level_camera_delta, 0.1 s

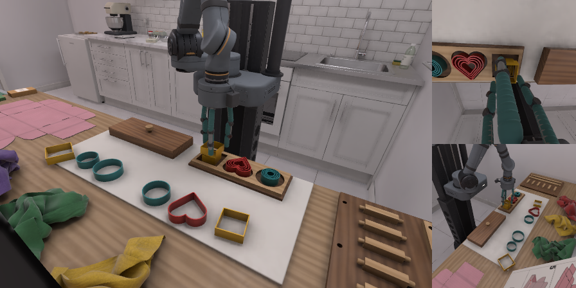R 11 365 626, 1 100 0, -96 1 -28, 64. Camera 437, 2 50 86, 100 -4 0

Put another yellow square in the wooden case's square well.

R500503500500498501495
